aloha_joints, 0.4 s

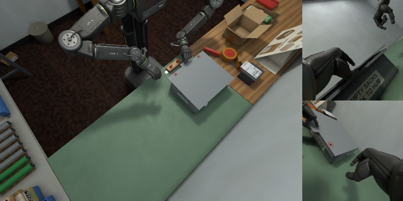R joints 83 86 -108 140 30 -41 59, 411 -244 183, 16 6 -98, 93 34 17, 12, tips 12 22 104, 13 56 105, 5 37 63, -8 34 55, -18 33 50. L joints 61 37 -120 115 -63 -65 123, 438 -4 127, 65 -50 -57, -47 32 -82, 9, tips 13 -24 105, 13 -55 106, 5 -37 63, -9 -34 55, -18 -33 50. Torso joints 782. Base. Camera 720 -563 951, -26 23 -94, 67 74 -1
[1.062, 0.643, -2.093, 2.001, -1.107, -1.137, 2.154, 0.11, 0.013, -0.024, 0.105, 0.013, -0.055, 0.106, 0.005, -0.037, 0.063, -0.009, -0.034, 0.055, -0.018, -0.033, 0.050, 1.456, 1.502, -1.886, 2.435, 0.519, -0.722, 1.037, 0.15, 0.012, 0.022, 0.104, 0.013, 0.056, 0.105, 0.005, 0.037, 0.063, -0.008, 0.034, 0.055, -0.018, 0.033, 0.050, 0.782, 0.000, 0.000, 0.000]

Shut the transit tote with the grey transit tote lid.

[0.979, 0.727, -2.074, 2.126, -1.069, -1.154, 2.009, 0.09, 0.012, -0.025, 0.104, 0.013, -0.055, 0.105, 0.005, -0.037, 0.063, -0.009, -0.034, 0.056, -0.017, -0.033, 0.050, 1.457, 1.502, -1.886, 2.434, 0.521, -0.721, 1.035, 0.14, 0.013, 0.022, 0.104, 0.013, 0.056, 0.105, 0.005, 0.036, 0.063, -0.008, 0.033, 0.055, -0.017, 0.033, 0.050, 0.782, 0.000, 0.000, 0.000]
